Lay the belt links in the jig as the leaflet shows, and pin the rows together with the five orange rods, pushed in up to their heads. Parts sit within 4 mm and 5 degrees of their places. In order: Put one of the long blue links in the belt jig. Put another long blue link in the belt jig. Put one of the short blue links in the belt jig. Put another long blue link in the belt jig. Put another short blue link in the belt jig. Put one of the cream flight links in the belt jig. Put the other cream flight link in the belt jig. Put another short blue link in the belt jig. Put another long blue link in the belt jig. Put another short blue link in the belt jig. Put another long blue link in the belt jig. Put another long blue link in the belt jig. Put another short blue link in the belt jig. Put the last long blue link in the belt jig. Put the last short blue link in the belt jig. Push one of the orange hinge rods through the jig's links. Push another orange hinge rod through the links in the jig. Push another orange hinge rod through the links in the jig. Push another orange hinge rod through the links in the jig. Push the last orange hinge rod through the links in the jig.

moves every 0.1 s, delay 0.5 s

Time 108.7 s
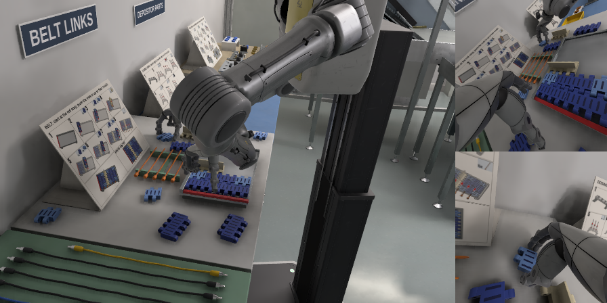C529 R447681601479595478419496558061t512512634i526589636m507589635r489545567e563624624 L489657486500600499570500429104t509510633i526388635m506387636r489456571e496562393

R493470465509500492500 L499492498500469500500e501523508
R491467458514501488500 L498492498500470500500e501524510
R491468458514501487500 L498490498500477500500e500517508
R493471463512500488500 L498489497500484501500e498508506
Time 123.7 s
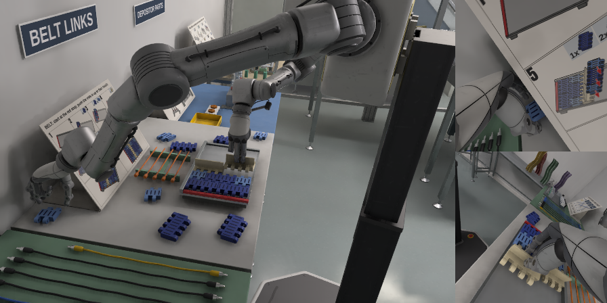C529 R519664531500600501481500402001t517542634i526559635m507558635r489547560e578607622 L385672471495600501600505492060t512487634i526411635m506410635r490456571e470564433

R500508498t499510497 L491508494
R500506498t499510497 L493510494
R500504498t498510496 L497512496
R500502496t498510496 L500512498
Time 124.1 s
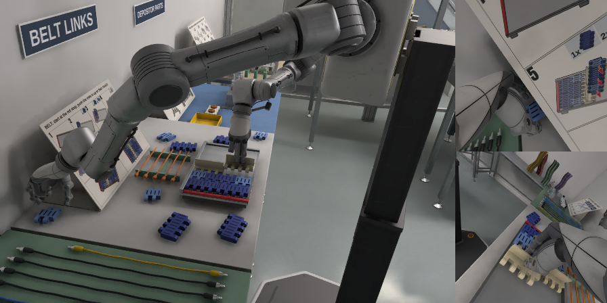C529 R519665531498600500485500401001t517542634i526559635m507558635r489547560e578607622 L384673470496600501600504492060t512487634i526411635m506410635r490456571e470565435

R501500494t498510496 L501509500
R501499493t498510497 L502506500
R500499492t498510497
R500500492t498510497 L502499500
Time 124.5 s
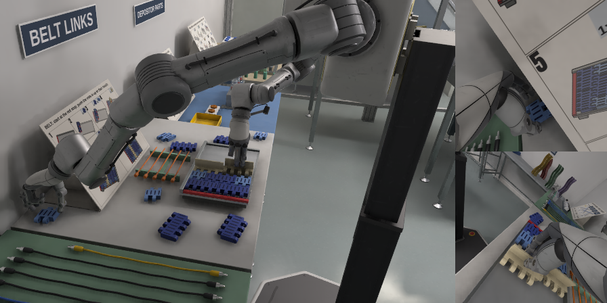C529 R519668530497600499489499401001t517542634i526559635m507558635r489547560e577607621 L380677468496600500600504492060t512487634i526411635m506410635r490456571e470570438

R500500493t498510497
R500500495t498510497
R501501498t498510497
Rt498510497
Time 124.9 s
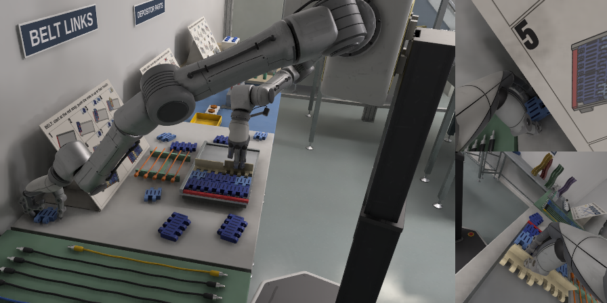C529 R518668527497600499489499401001t517542634i526559635m507558635r489547560e576609619 L379681468496600500600504492060t512487634i526411635m506410635r490456571e472576441

Rt498511497
Rt498511497
Rt498510496
Rt498510496
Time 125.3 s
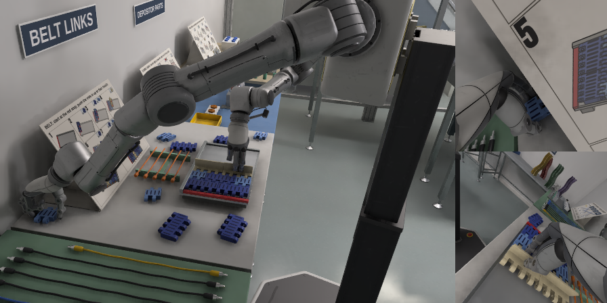C529 R518669525497600499489499401001t517542634i526559635m507558635r489547560e575610617 L379681468496600500600504492060t512487634i526411635m506410635r490456571e472576441

Rt499505498i499498499m500497499 Lt501496500i500504500m500504500
Rt500500501i500501500m500500501 Lt501495500i500505500m500505500
Rm500501500 Li500505500m501505500
Rt500499500 L503499500t501496500i500505500m501505500
Ri500501500m500501499 Lt501496500i500505500m500505500
Rt500499499i500501500m500501500 Li500505500m500505500
Rt499495500i500506500m500506500 Lt500501500i499500500m500502500
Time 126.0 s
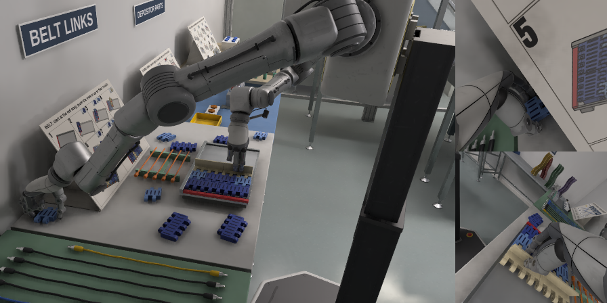C529 R518669525497600499489499401001t517541634i525560635m507558635r489547560e575610617 L379681468496600500600504492057t513486634i526413635m506412635r490456571e472576441

Rt499492500i500509500m500509500r500498505 Lt500496500i499502500
Rt498490500i500511500m500511500 Lt501491499i499503499m500503499r499500498
Rt499492499m500508500r500499506 Lt501487498i500506499m500504498r499500497
Rt499495500r500499506 Lt501488498m500505498r500500497
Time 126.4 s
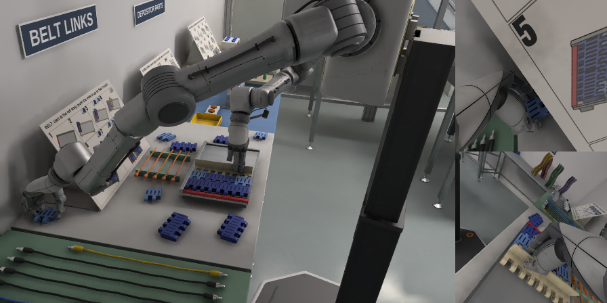C529 R518669525497600499489499401005t517540635i526561635m507560635r489547560e575610617 L379681468496600500600504492047t513482634i526419636m507418636r490456571e472577441

Rr500499505 Lt501488498i500507499m500506498r500500497
Rt500499500m500501500r500498504 Lt500489498r500500497
Rr500499502 Lt500489498r500500497
Lt501489498m499506499r500499497
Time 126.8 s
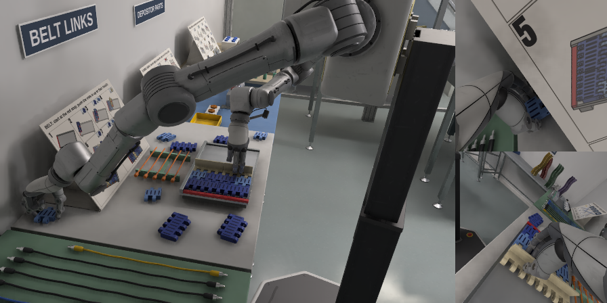C529 R518669525497600499489499401023t515532634i526571635m507570635r489545565e575610617 L379681468496600500600504492046t513481634i525419635m507419636r489456570e472577441

Lt501488498r500499497
Lt501488498r500499497
Lt501488499r500499497
Lt501488499
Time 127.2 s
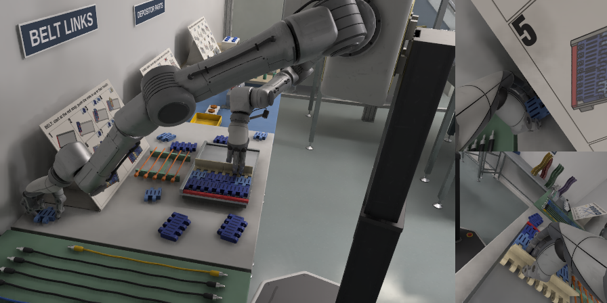C529 R518669525497600499489499401029t515528634i526573635m507573635r489544571e575610617 L379681468496600500600504492045t514480634i526420635m507419635r489456566e472577441

Lt501488499r500499499
Lt501488498r500499499
Lt501488498
Lt501488498
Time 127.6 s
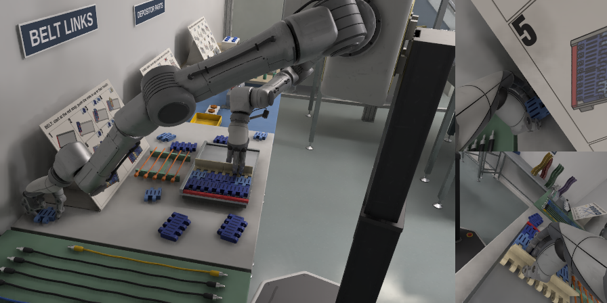C529 R518669525497600499489499401029t515528634i526573635m507573635r489543571e575610617 L379681468496600500600504492045t513481634i526420635m507419635r489455562e472577441

Lt501488498
L503493501t501488498
L503484501t501488498
R501495500 L502476499t501488498
R501489500 L504473499t501488498
R502483501 L512476496t501488498
R502478501 L523482491t501488498
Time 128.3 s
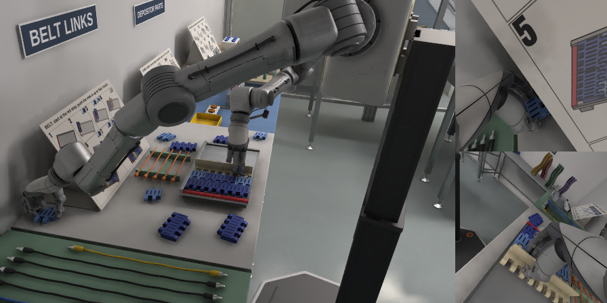C529 R518669525497600499489499401029t515528634i526573635m507573635r489543571e575610617 L379681468496600500600504492045t513481634i526420635m507419635r489454560e472577441

R501479505 L534488486500501499500t501488498
R500485512500501500500 L543492483t501488498e509483463
R499491523500504500500 L545495485t500488498e511487466
R498494536500509500500 L543497491500501500500t500488498e510489474
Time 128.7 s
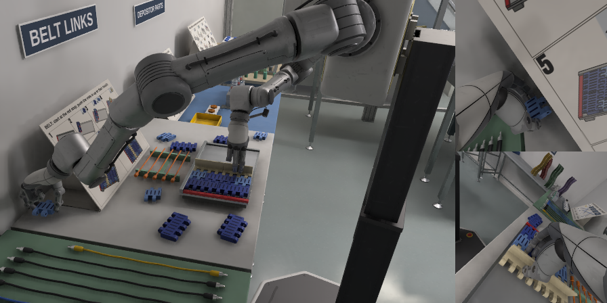C529 R518667525497600499489499401029t515528634i526573635m507573635r489543571e575609618 L380674468495600500600505492045t513481634i526420635m507419635r489454560e470568436

R497495548500516499500 L540497500t500488498e507492483
R496496557500523499500 L541498507500501499500t500488498e506494487
R496496561500527499500 L542497516t500488498
R495495562500528499500 L543496523500502499500t500488498
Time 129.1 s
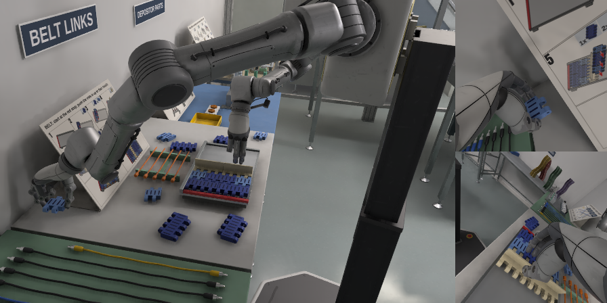C529 R517659528496600499487499401029t515528634i526573635m507573635r489543571e575605623 L394668462495600500599505491045t513481634i526420635m507419635r489454560e474557417

R495495562500529499500 L544496531t500488498
R495496563500529500500 L545496538t500488498e494502511
R495496563501529500500 L546496545500502499500t500488498e491505518
R495496563501528499500 L545495551t500488498e489509524
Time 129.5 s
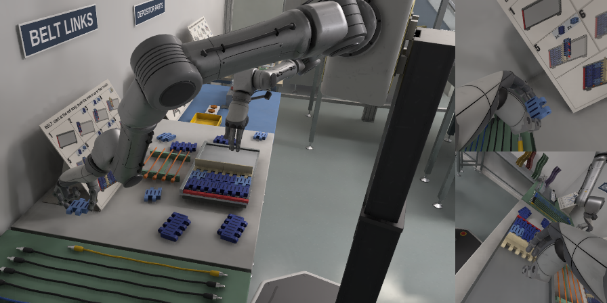C529 R516657549498600500462499408029t515528634i526573635m507573635r489543571e591602633 L411667462495600500599505490045t513481634i526420635m507419635r489454560e477554410

R496497558500524499500 L545495553t500488498e488512529
R496499551500518500500 L545495554500502500500t500488498e488516534
R497502540501511501500 L545495554t500488498i499507499e489518538
R498507527 L545496553500502500500t500488498e490519542
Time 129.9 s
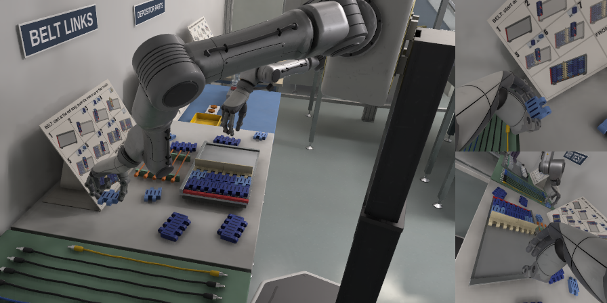C529 R514655575499600500428499431029t515528634i526573635m507573635r489543571e608599639 L429665476495600500599505488045t513481634i526420635m507419635r489454560e476555413

R499507514 L545495553t500488498e492520546
R500504506 L544495553500502499500t500488498m500505499e495522549
R501500501 L544494554t500488498e497521552
L545495553500502500500t500488498e501522555
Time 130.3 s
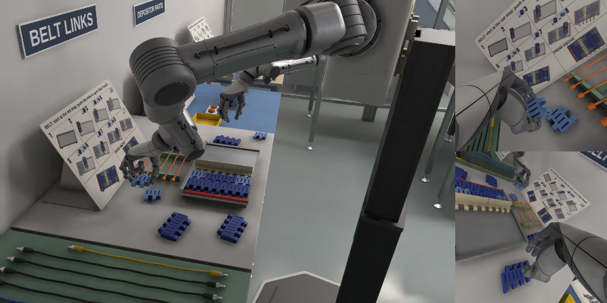C529 R512654598500600499410500456029t515528634i526573635m507573635r489543571e616596641 L448663498495600500599505486045t513481634i526420635m507419635r489454560e471561426

L544495552t500488498e505522556
L543496550t500488498e508520556
L537498543500501500500t500488498e510517548
L530502534t500488498e512515539
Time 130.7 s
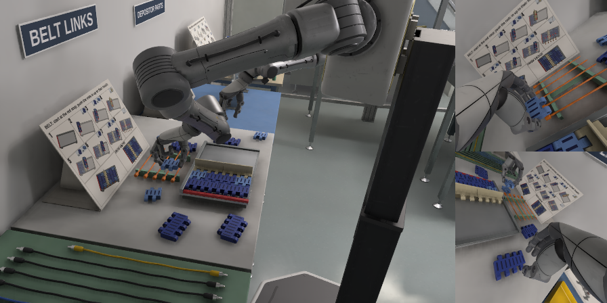C529 R511657604500600500409500458029t515528634i526573635m507573635r489543571e617595642 L465661517495600501599505484045t513481634i526420635m507419635r489454560e469568440

L520509522t500488498
L510517509t500488498
L503519500t500488498
L500517495t500488498
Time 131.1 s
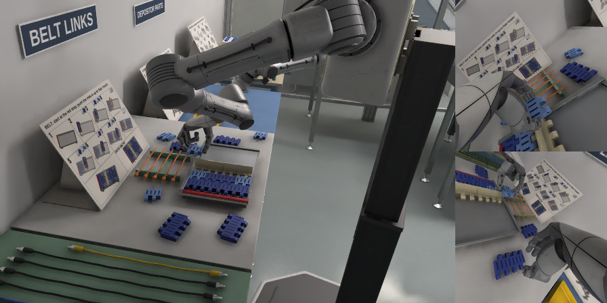C529 R512657604500600500409500458029t515528634i526573635m507573635r489543571e617595642 L483660539495600501598505482045t513481634i526420635m507419635r489454560e471577463

L500511495t500488498i499506499
Lt500488498m500506499
Lt500488498
Lt500488498
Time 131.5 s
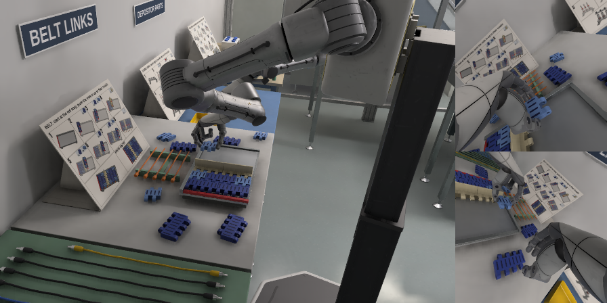C529 R512657604500600500409500458029t515528634i526573635m507573635r489543571e617595641 L492665550495600500598505482045t513481634i526420635m507419635r489454560e477584475

Lt500488498
Lt500488498
Lt500488498
Lt500488498
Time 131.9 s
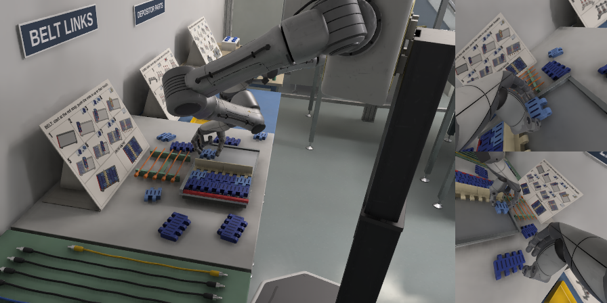C529 R511657604500600500409500458029t515528634i526573635m507573635r489543571e617595641 L492669549495600501598505481045t513481634i525420635m507419635r489454560e478586474

Lt500488498
Lt500488498
Lt500488498
R500499497 L499500498t500488498
Lt500488498
R500499497 Lt500488498
R500499498 Lt500488498
Lt500488498
L500500498t499488498e498497502
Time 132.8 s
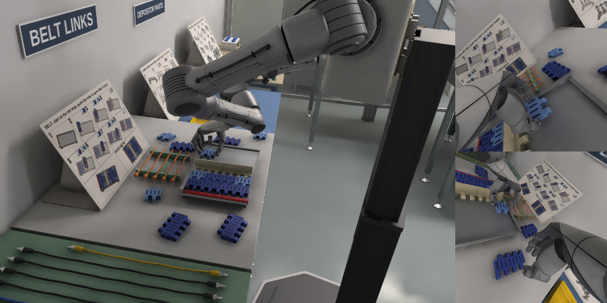C529 R511657604500600500409500458029t515528634i526573635m507573635r489543571e617595642 L492669549495600501598505481045t513481634i525420635m507419636r489454560e477586474

L498500497500497499500t499488498
L495500497501495498500t499488498
L495502495t499488498
L497502494t499488498
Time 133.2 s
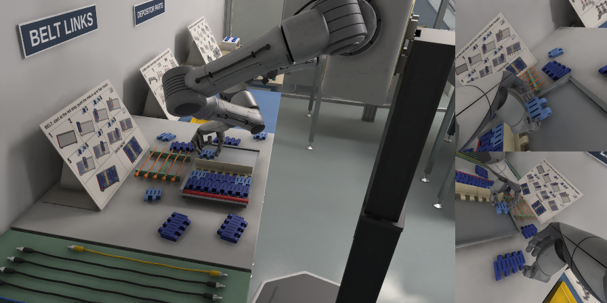C529 R511657604500600500409500458029t515528634i526573635m507573635r489543571e617595641 L492669549495600501598505481045t513481634i525420635m507419636r489454560e477586474

L499501492t499488498
L499500491t499488498
L499500490t499488498
L499500490t499488498
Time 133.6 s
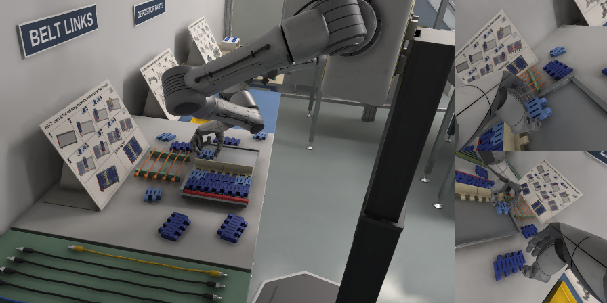C529 R511657604500600500409500458029t515528634i526573635m507573635r489543571e617595641 L491669549497600501599503485045t513481634i525420635m507419636r489454560e477586473

L499500491t499488498
L499500493500500501500t499488498
L501500495501500505500t499488498e502502502
L503501497502500510500t499488498e505507507
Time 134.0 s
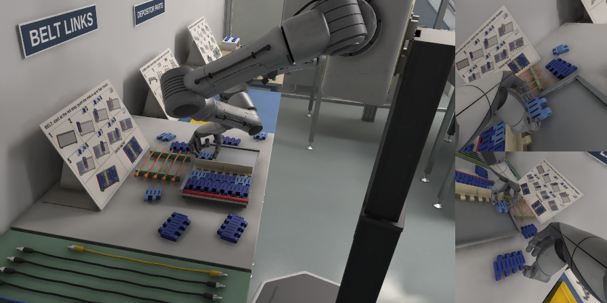C529 R511657604500600500409500458029t515528634i526573635m507573635r489543571e617595641 L490670546497600501599503486045t513481634i525420635m507419636r489454560e477586471

L503502498502500512500t499487498
L503502499502500511500t499488498
L502501499t499487498
Lt499487498
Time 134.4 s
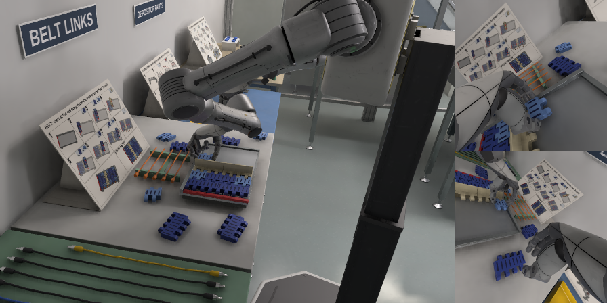C529 R511657604500600500409500458029t515528634i526573635m507573635r489543571e617595641 L489670543496600501599504486045t513481634i525420635m507420636r489454560e477586468

Lt499487498
Lt499487498
Rt500498500i500502500m500503500 Lt499490499i500503500m500504499
Rt499494500i500506500m500506500 Lt500497500i500501500m500501500
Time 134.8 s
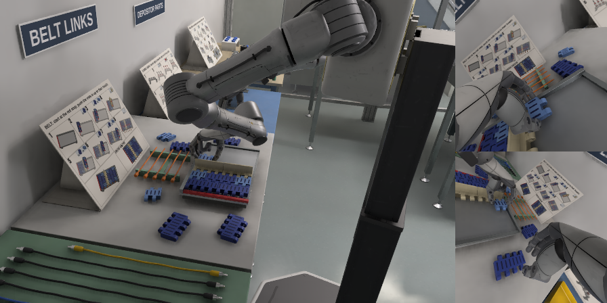C529 R511657604500600500409500458029t515528634i526573635m507573635r489543571e617595641 L489671543482598504597518486045t513481634i525421635m507420636r489454560e479590470

Rt499491500i500509500m500509500 Lt500501500i500499500m500499500
Rt498489500i500511500m500511500
Rt498489500i500511500m500511500 Li500499500m500499500
Rt498489500i500511500m500511500 Lt500501500i500499500m500499500
Rt498489499i500511500m500511500 Lt500502500i500497500m500497500
